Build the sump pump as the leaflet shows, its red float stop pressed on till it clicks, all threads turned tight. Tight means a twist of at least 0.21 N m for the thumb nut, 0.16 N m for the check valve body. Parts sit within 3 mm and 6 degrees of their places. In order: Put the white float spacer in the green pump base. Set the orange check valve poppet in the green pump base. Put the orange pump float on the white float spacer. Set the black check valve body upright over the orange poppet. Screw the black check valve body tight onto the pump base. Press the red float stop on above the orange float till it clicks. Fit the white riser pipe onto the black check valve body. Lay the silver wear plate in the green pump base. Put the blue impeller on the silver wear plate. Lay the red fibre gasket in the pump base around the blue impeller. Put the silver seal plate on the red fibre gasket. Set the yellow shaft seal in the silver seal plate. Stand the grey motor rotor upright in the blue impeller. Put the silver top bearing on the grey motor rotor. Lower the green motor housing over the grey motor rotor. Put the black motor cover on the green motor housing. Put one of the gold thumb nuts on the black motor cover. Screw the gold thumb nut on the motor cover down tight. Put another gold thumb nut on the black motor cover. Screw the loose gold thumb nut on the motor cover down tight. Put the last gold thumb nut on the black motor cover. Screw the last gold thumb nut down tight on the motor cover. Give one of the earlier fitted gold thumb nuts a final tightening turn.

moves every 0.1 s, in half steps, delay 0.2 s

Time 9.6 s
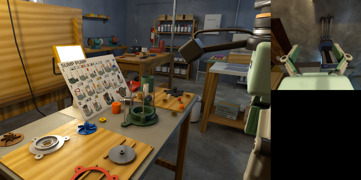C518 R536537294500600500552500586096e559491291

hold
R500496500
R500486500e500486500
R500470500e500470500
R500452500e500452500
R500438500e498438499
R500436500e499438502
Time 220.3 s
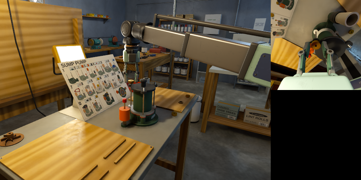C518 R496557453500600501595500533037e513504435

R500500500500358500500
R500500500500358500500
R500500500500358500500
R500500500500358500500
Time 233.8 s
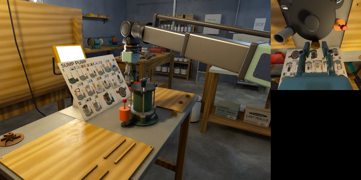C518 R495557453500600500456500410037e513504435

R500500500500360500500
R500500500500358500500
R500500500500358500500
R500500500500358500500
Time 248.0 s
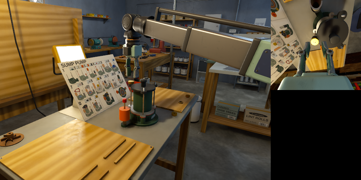C518 R499548453500600500577500436036e517495435

R589498503500454500500
R589504503500454500500
R587506501498454499500
R589508503498456499500
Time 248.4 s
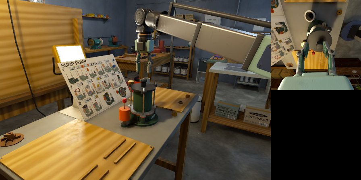C518 R514545454499600500591501458044e531494435

R587512501501456498500
R589520503501454498500
R588534500501454498500
R587552501500456500500
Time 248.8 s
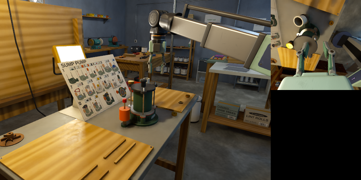C518 R529547454500600500599500484044e545496434

R582578502500460500500
R572598502500464500500
R556614503500470500500
R543622500498478499500
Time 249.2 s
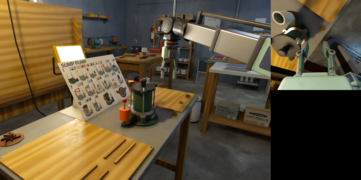C518 R542554454499600500600500507044e555503433

R528626499501484498500
R518622499501490498500
R510602500
R506578499
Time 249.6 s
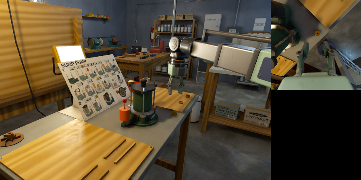C518 R551578455500600500597500522044e563525433

R503546500
R500522500
hold
hold
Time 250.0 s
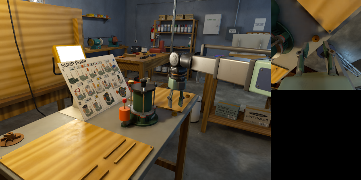C518 R552590455500600500597500524044e564533433

hold
R500522500
R500544500
R500556500
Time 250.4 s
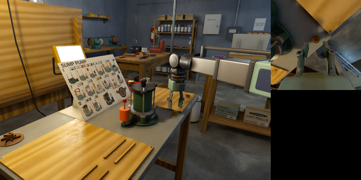C518 R552591455500600500597500524044e564533433

R500552500
R500534500
hold
hold
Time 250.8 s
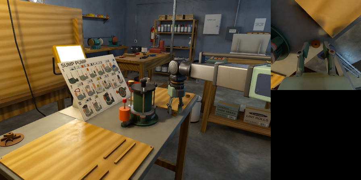C518 R552599455500600500597500524044e564540433

hold
R500500500500500500460
R500500500500500500460
R500500500500500500460
R500500500500500500460
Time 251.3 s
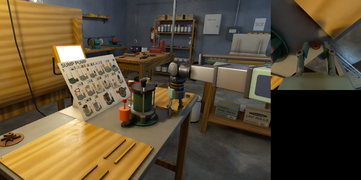C518 R552601455500600500597500524044e564542433

R500500500500500500473
hold
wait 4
R498464499
R498426499500498500500
